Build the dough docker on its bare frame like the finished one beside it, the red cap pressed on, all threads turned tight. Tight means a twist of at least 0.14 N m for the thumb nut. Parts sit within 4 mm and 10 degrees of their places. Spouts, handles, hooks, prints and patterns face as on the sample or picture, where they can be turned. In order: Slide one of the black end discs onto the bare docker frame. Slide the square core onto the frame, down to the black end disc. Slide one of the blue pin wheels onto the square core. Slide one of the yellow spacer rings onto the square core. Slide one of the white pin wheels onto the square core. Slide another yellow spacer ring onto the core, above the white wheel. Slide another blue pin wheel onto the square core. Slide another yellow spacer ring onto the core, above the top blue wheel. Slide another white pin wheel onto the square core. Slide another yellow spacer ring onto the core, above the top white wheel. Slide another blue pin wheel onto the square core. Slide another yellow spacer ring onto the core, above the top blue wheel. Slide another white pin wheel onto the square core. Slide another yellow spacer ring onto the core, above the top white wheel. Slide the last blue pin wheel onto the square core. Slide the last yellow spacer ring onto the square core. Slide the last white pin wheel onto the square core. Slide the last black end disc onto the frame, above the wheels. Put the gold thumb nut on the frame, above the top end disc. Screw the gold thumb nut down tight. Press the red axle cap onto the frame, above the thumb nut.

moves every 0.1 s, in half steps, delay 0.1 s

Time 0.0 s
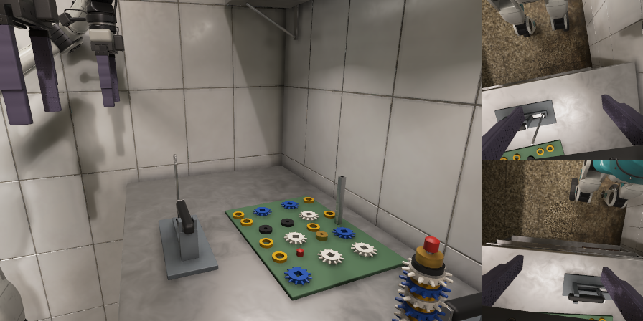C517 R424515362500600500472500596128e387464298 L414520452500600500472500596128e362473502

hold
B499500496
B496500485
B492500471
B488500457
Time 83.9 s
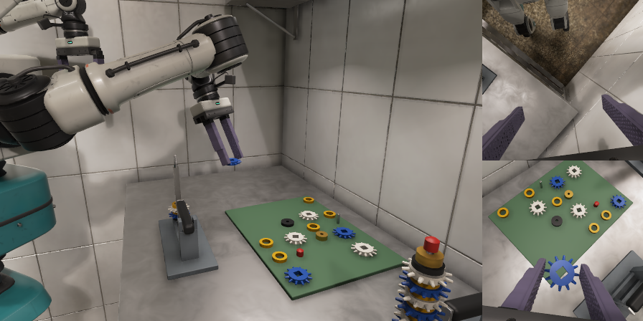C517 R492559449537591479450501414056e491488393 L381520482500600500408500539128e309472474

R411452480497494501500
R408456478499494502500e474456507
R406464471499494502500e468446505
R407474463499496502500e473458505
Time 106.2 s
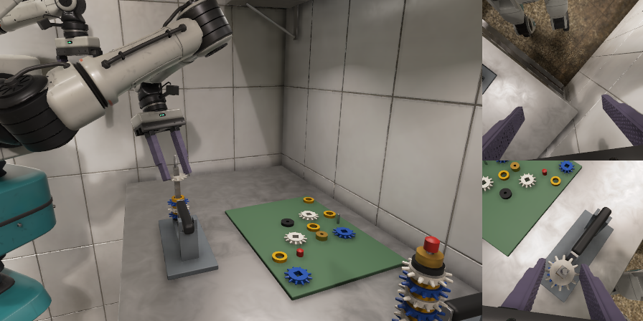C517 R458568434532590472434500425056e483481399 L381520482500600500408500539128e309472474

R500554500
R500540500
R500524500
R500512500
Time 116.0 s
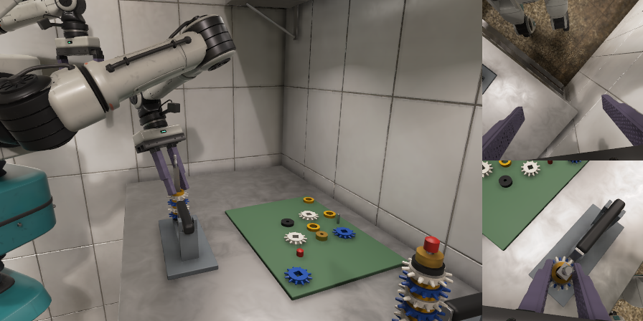C517 R458577434533591474438500421033e484487402 L381520482500600500408500539128e309472474

R500500500500500500534
hold
hold
hold
hold
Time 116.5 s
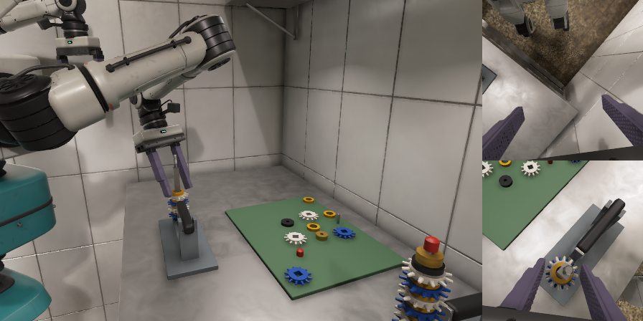C517 R458577434533591474438500421067e484487402 L381520482500600500408500539128e309472474

hold
R500486500
R500464500e495478490
R500438500e496468482
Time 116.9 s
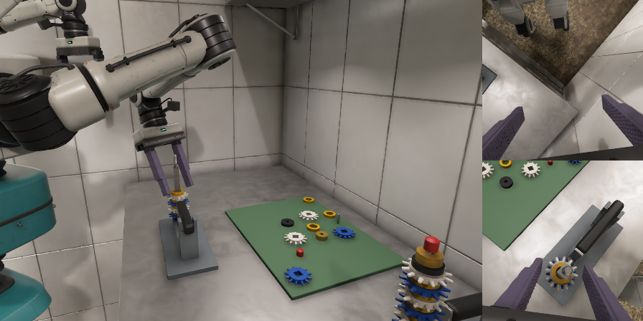C517 R458574434533591474438500421067e485486402 L381520482500600500408500539128e309472474

R500414500e496462477
R509406493e500462466
R524412481498496499500e507468452
R545438465498494499500e524486436
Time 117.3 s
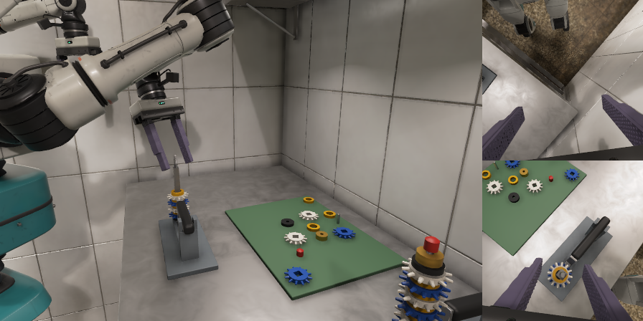C517 R459556433533591474439500421067e484478396 L381520482500600500408500539128e309472474

R566476448500492500500e538510420
R578506439500492500500e546528410
R581522438498490499500e541540413
R578532439498490499500
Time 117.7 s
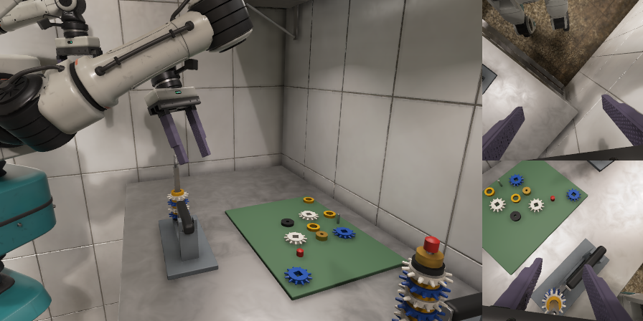C517 R474552422534591477444500417067e492480379 L381520482500600500408500539128e309472474

R575538441499488497500
R575540442499488497500
R575542442500488500500
R574546444500488500500
